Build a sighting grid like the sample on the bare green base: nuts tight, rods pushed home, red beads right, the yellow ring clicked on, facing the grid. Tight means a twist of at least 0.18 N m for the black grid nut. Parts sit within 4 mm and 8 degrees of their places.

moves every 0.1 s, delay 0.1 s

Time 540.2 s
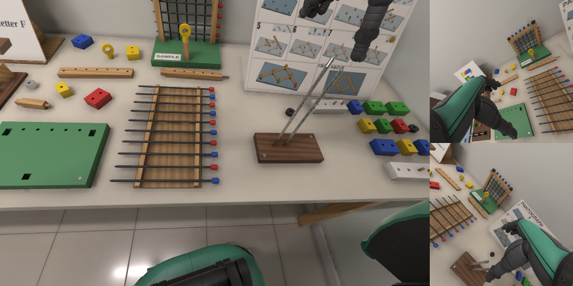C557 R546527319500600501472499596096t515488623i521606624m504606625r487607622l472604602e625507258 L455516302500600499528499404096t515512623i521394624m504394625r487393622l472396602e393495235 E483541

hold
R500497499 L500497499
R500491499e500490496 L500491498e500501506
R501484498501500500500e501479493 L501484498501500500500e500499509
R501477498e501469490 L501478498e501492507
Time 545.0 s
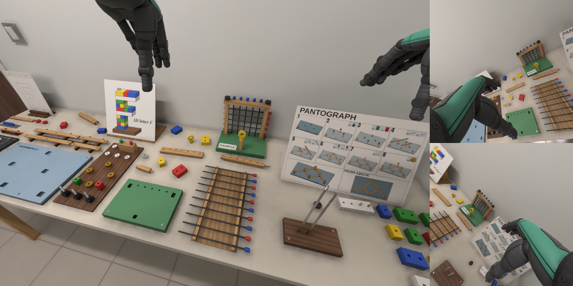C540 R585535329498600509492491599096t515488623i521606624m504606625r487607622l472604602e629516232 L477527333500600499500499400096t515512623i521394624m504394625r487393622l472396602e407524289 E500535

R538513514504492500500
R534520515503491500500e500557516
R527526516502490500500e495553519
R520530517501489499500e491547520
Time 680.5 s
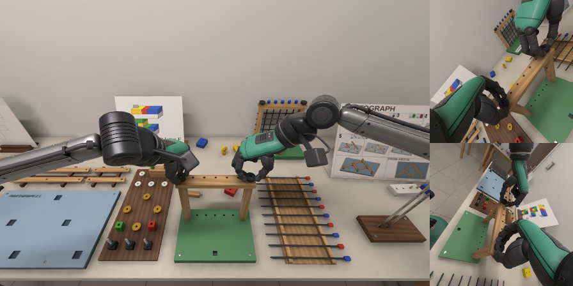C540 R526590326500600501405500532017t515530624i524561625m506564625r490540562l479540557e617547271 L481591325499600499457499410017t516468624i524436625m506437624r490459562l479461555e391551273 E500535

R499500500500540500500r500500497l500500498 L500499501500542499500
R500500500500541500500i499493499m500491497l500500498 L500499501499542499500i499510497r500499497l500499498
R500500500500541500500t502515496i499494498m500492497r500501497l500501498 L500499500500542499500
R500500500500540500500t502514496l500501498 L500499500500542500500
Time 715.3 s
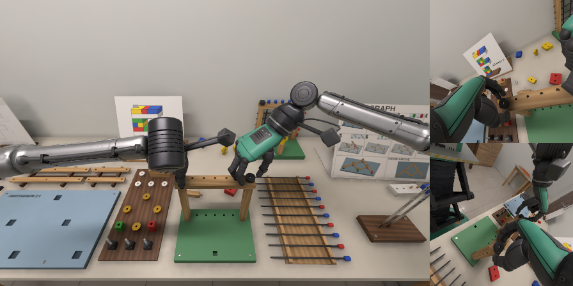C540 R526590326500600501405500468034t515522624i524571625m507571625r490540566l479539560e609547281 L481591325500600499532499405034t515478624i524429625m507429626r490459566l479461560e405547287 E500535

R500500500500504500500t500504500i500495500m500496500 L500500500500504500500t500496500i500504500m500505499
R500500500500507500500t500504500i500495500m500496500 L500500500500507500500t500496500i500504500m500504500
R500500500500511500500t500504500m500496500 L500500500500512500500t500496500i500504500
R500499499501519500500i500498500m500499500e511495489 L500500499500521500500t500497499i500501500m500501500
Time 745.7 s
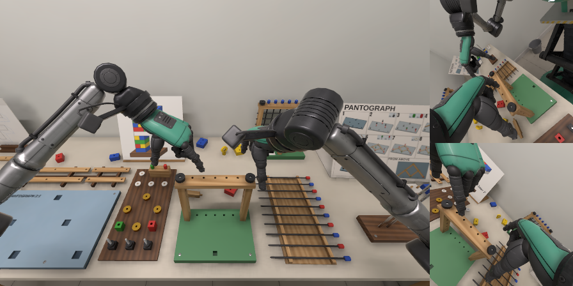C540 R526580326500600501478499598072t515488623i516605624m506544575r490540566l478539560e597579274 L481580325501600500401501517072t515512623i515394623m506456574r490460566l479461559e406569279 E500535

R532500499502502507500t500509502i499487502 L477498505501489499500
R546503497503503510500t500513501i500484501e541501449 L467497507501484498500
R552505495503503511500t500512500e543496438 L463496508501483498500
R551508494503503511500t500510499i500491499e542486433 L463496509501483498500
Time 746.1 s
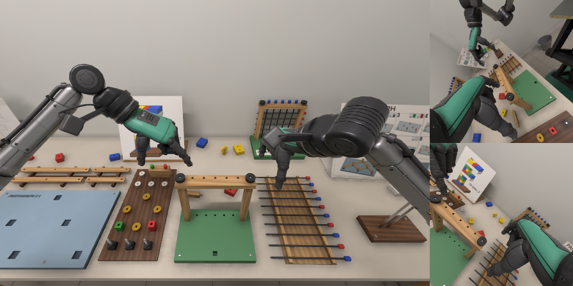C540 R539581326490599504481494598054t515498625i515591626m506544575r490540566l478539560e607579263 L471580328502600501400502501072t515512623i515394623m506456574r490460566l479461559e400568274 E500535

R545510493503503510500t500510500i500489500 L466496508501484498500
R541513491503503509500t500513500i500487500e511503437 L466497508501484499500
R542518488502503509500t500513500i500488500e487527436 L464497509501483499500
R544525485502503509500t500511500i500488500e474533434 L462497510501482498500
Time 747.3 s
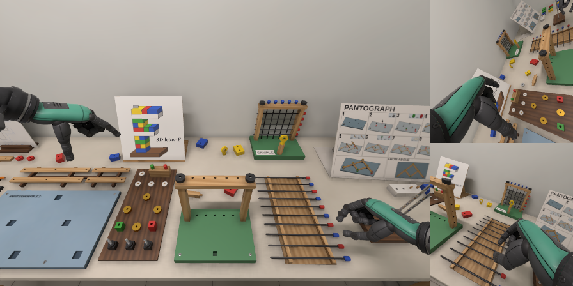C540 R587615305457589517497479598010t515527624i516561625m506544573r490540565l479539559e596587192 L424576340507599509429511430072t515512623i515394623m506456574r490460566l479461559e379555246 E500535

R528542477501502505500t500505499i500495499m499500500r501500500 L460496510501481498500
R523540481501502504500t500501500i500501500m500500501 L462496510501482499500
R513534489t500501500i500501500 L469497508501485499500
R505525496500500501500t500499501r499500500 L477498506501489499500
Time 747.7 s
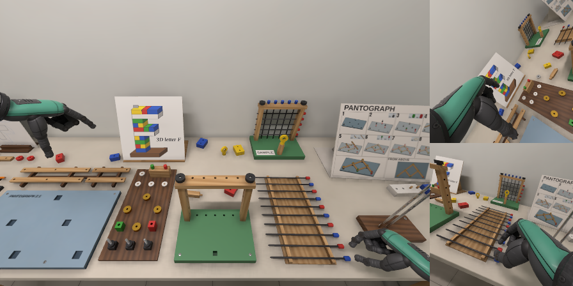C540 R597631296451585521501477597007t515531624i516562625m506543574r491540566l479539560e589589187 L408574344507599512450514414072t515512623i515394623m506456574r490460566l479461559e376549239 E500535

R501514499 L488499503
R501508499
hold
R500501500
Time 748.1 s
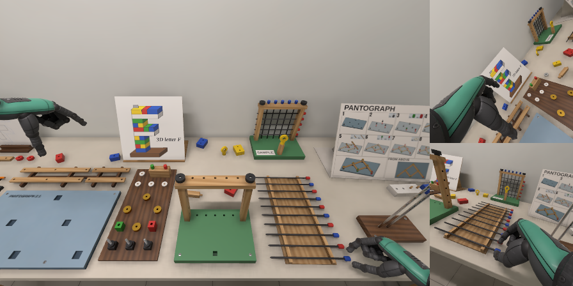C540 R598637295451585520501477597008t515530625i516563625m506544575r490540566l479539560e587590188 L403574345507599513456515411072t515512623i515394623m506456574r490460566l479461559e376547238 E500535

hold
R500500500
hold
hold
hold
R500500500
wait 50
R500502499
R500505499
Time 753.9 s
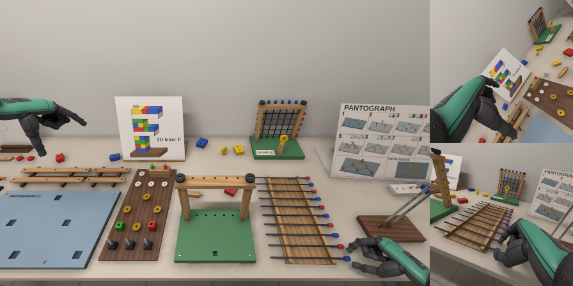C540 R598637295451585520501477597008t515530625i516563625m506544575r490540566l479539560e587590189 L403574345507599513456515411072t515512623i515394623m506456574r490460566l479461559e376547238 E500535

R499508500
R500508501
R500508502
R500508502
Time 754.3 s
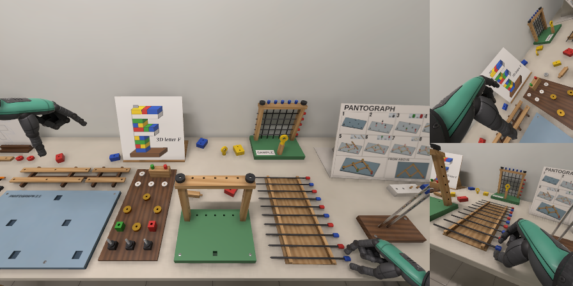C540 R598641296451585520501477597008t515530625i516563625m506544575r490540566l479539560e586591189 L403574345507599513456515411072t515512623i515394623m506456574r490460566l479461559e376547238 E500535

R500506501
hold
R500501500
hold
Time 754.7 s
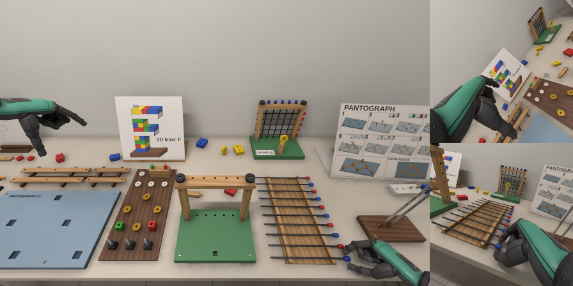C540 R598643296451585520501477597008t515530625i516563625m506544575r490540566l479539560e586592190 L403574345507599513456515411072t515512623i515394623m506456574r490460566l479461559e376547238 E500535

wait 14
Rt500507499i500496500
hold
Rt500506500i500496500
Rt500504500i501495500
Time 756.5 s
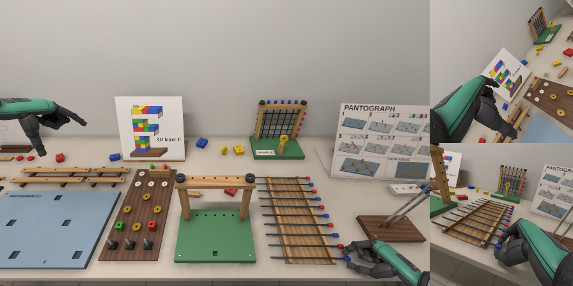C540 R598643296451585520501477597003t515534624i516561625m506544575r490540566l479539560e586592190 L403574345507599513456515411072t515512623i515394623m506456574r490460566l479461559e376547238 E500535

Rt500502499i501496499m500500499
Rt500507497i501491497m500500497r500500498l500500498
Rt501512495i502488495r500500497
Rm500500497l501500497
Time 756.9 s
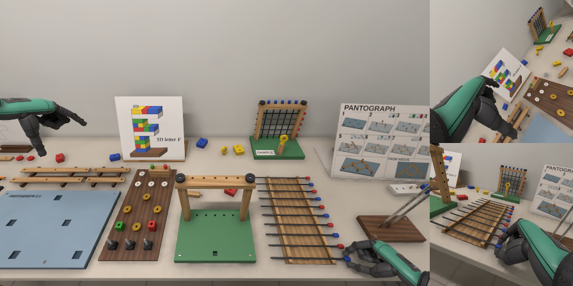C540 R598643296451585520501477597001t515535624i516559625m506544574r490540566l479539559e586592190 L403574345507599513456515411072t515512623i515394623m506456574r490460566l479461559e376547238 E500535

R500498500t501513496m500500497r500500497
R500495500m500500497r500500497l501501497
R500491500m500500497
R500487500m500500497r500500497l500500498
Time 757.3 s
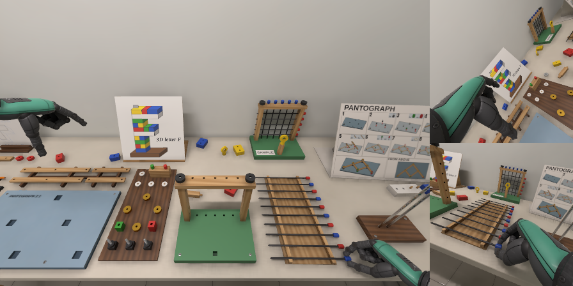C540 R598642296451585520501477597000t515536624i516559625m507544570r490540562l479539556e586592190 L403574345507599513456515411072t515512623i515394623m506456574r490460566l479461559e376547238 E500535

R500485500m500500497r500501497l500500498
R500486500t501508498i501492498m500500497l500500498
R500489500t501506499i500494499m500500497r500501498l500501498
R500492500t502506498r500501498
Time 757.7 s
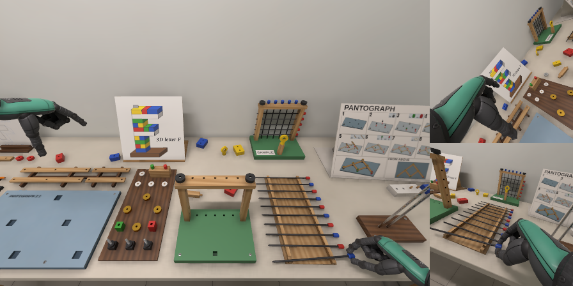C540 R598637296451585520501477597000t515536624i516559625m507544566r490541559l479540553e587590189 L403574345507599513456515411072t515512623i515394623m506456574r490460566l479461559e376547238 E500535

R500495500501500501500t502505498i500495498m500501499l500501499
R500497500r500501500l500501500
Ri501495498m500500501
Rt501505499r500501501
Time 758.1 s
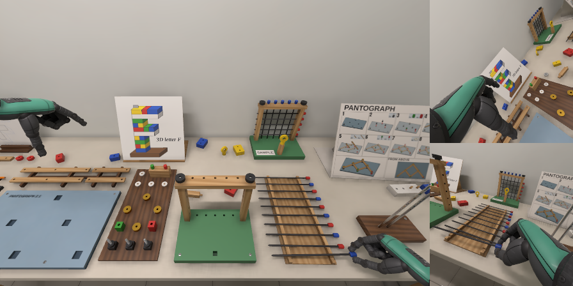C540 R598634296451584521501477597001t516536624i516559625m507545565r490542557l478541552e587590188 L403574345507599513456515411072t515512623i515394623m506456574r490460566l479461559e376547238 E500535

hold
hold
hold
R500499500
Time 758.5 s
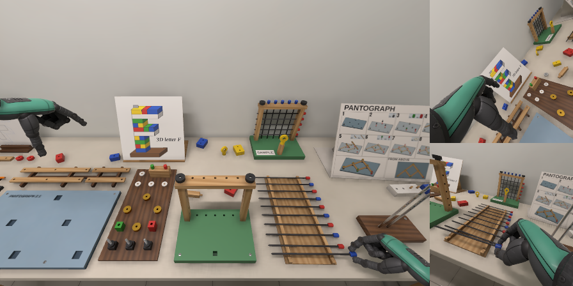C540 R598634296451584521501477597001t516535624i516559625m507544565r490542558l478541552e587590188 L403574345507599513456515411072t515512623i515394623m506456574r490460566l479461559e376547238 E500535

hold
hold
hold
hold
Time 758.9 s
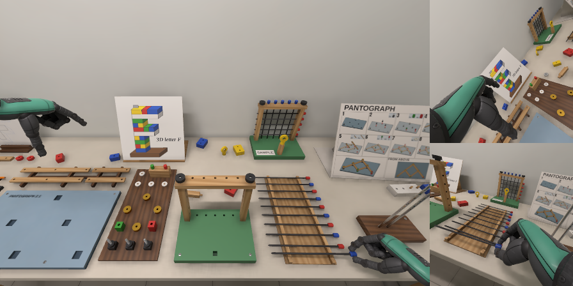C540 R598634296451584521501477597001t516535624i516559625m507544565r490542558l478541552e587590188 L403574345507599513456515411072t515512623i515394623m506456574r490460566l479461559e376547238 E500535

hold
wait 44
R498491501502498499500 L505506493502501499500e501510493
R495482502504496498500 L510511487503502497500e504527487
R492476503506494498500 L512516481504503496500e508539482
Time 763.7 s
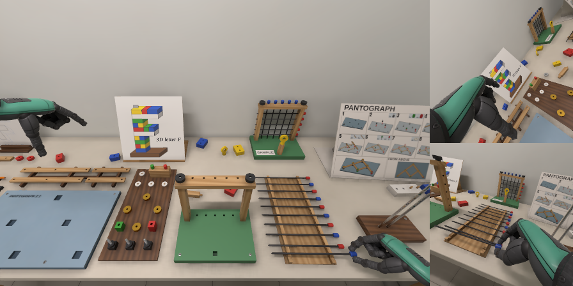C540 R598633296451584521500476597001t516535624i516559625m507544565r490542558l478541552e587590188 L404574345507599514456516412072t515512623i515394623m506456574r490460566l479461559e376548237 E500535

R488467504508492497500 L516520475507505495500
R485455506511489496500 L521527467509507493500
R484448507513487496500 L524532461510507492500
R483447508513486496500t501507498 L525532460511507492500
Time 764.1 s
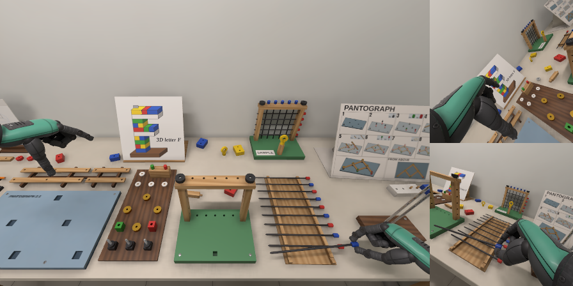C540 R593620298452584525488465593001t516535624i516559625m507544565r490542558l478541552e588589188 L411583335516596522452527417072t515512623i515394623m506456574r490460566l479461559e382569226 E500535

R483447508513486496500t501509497i501493498m500500499 L527532460511508492500
R483447508513487496500t501510497i501492498r500500499 L527533460511508492500
R483447508514487496500t501511497i501490497m500501498l500500499 L527533461511508491500
R482447507514487496500t501511496i502488496r500501498 L527533461511508491500
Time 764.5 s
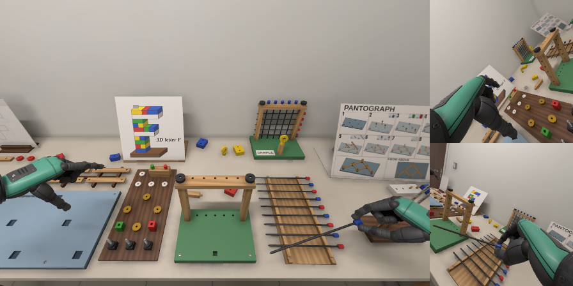C540 R586598302452582532468451581001t516536624i516560625m507544565r490542558l478541552e593589192 L422596319529589535448545427072t515512623i515394623m506456574r490460566l479461559e400587206 E500535

R483447507514486495500t501511496 L528533461510509491500
R483448508513486495500m500500499e524497526 L528533461510509491500
R483448508513487496500t501509497i501490497e526495529 L527533462510508491500e542502473
R483448508513487496500t501510497i501488496e526493532 L526532464510508492500e527494475
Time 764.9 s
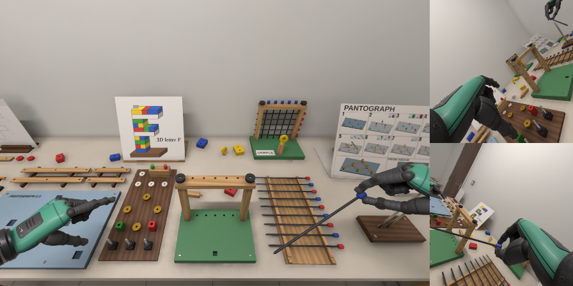C540 R579576305452579538450440562000t515537624i516559625m507545563r490543556l478541551e600589201 L433609303543579544448562441072t515512623i515394623m506456574r490460566l479461559e420593191 E500535

R482449508514487496500t502511497i502488496e525491536 L522528469509507493500e512489480
R481450508514486496500 L518521476507506494500e503489486
R479455508513486496500 L510513487e499494493
R478460508513487496500 L504505495501502499500e498498498
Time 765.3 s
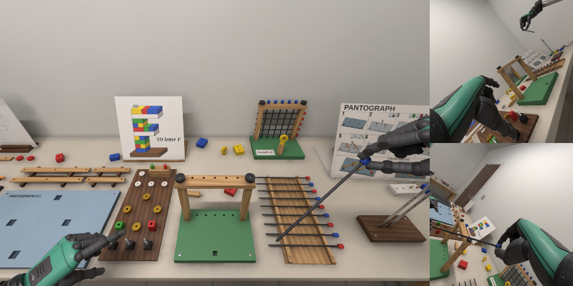C540 R571554308449575543436434539000t516537624i516559625m507545563r490543556l478541551e611585215 L442619290554567550450574455072t515512623i515394623m506456574r490460566l479461559e429589182 E500535

R476467508514487496500 Le498500500
R474471508514487496500
R472476508514487496500
R470479508514486496500
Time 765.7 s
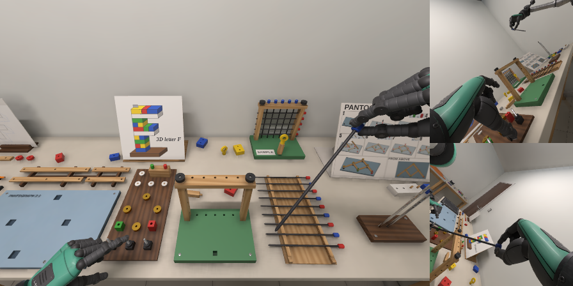C540 R561539311445570547427433513000t516537624i516559625m507545563r490543556l478541551e619577228 L443620288556567550450575456072t515512623i515394623m506456574r490460566l479461559e428588181 E500535

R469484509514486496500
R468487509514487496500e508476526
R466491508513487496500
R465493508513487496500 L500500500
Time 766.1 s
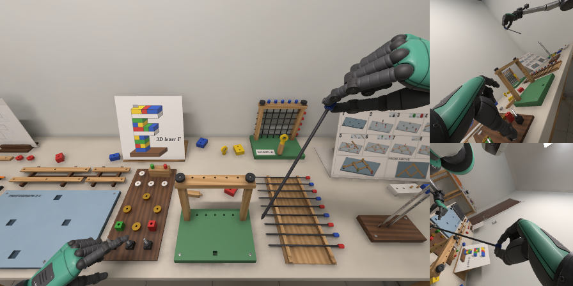C540 R548532315441564548422439486000t516537624i516559625m507545563r490543556l478541551e623568240 L443620289556567550450575456072t515512623i515394623m506456574r490460566l479461559e428588181 E500535

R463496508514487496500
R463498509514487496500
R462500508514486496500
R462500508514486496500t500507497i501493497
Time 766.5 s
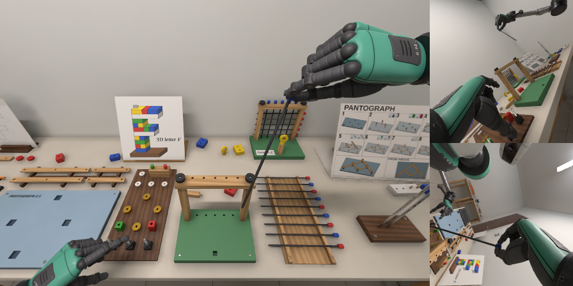C540 R534530318436559549423449461000t516541623i517554624m507545563r490543556l478541551e621563255 L443621289556567550450575456072t515512623i515394623m506456574r490460566l479461559e428588181 E500535

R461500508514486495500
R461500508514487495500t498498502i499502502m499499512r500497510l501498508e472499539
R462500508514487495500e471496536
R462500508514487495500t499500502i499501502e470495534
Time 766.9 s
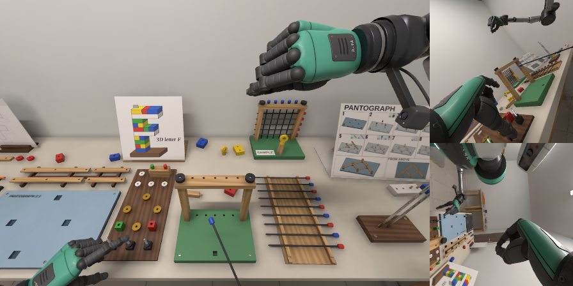C540 R518530322430555546430464438000t516542623i517553624m507544565r490542558l478541553e610564272 L443621289556567549450575456072t515512623i515394623m506456574r490460566l479461559e428588181 E500535

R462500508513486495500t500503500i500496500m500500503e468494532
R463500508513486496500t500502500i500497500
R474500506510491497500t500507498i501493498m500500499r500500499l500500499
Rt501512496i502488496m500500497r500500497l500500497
